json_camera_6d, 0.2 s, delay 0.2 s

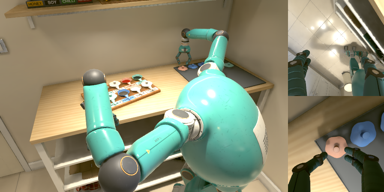R 317 -270 1559, 2 83 55, 99 4 -10, 42, tips 0 -30 146, 12 29 146, -12 29 146. L -148 146 732, 3 83 56, 49 -50 72, 126, tips 0 75 145, 12 -74 147, -12 -74 147. Base. Camera 1578, -4 -83 -56
{"right": {"position": [0.317, -0.270, 1.559], "rotation": [0.105, -0.553, 0.827, 0.994, 0.042, -0.099], "gripper": 0.042, "thumb": [0.000, -0.030, 0.146], "index": [0.012, 0.029, 0.146], "middle": [-0.012, 0.029, 0.146]}, "left": {"position": [-0.148, 0.146, 0.732], "rotation": [-0.870, -0.250, 0.425, 0.491, -0.497, 0.715], "gripper": 0.126, "thumb": [0.000, 0.075, 0.145], "index": [0.012, -0.074, 0.147], "middle": [-0.012, -0.074, 0.147]}, "base": [0.000, 0.000, 0.000]}

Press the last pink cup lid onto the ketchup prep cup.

{"right": {"position": [0.319, -0.250, 1.575], "rotation": [0.114, -0.557, 0.822, 0.993, 0.042, -0.109], "gripper": 0.027, "thumb": [0.000, -0.022, 0.145], "index": [0.012, 0.022, 0.146], "middle": [-0.012, 0.021, 0.146]}, "left": {"position": [-0.148, 0.146, 0.732], "rotation": [-0.870, -0.250, 0.425, 0.491, -0.497, 0.715], "gripper": 0.126, "thumb": [0.000, 0.075, 0.145], "index": [0.012, -0.074, 0.147], "middle": [-0.012, -0.074, 0.147]}, "base": [0.000, 0.000, 0.000]}
